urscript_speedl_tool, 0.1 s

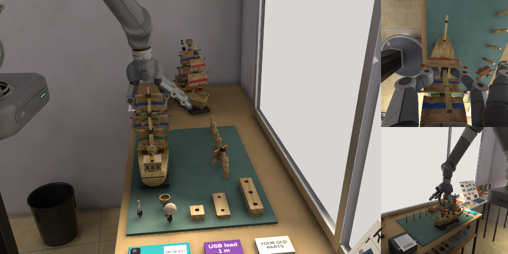R -145 471 1118, 6 100 2, 99 -6 12, 26, tips 0 -26 176, 30 121 160, 0 24 178, -30 122 159. Base. Camera 668, -1 43 90, 100 3 0

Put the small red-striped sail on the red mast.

speedl(in_tool([0.000, 0.000, 0.000, 0.00, 0.00, 0.00]), a=5)
rq_move(211)
set_thumb([0.000, 0.000, 0.000])
set_index([0.000, 0.000, 0.000])
set_middle([0.000, 0.000, 0.000])
set_ring([0.000, 0.000, 0.000])
set_base([0.000, 0.000, 0.00])
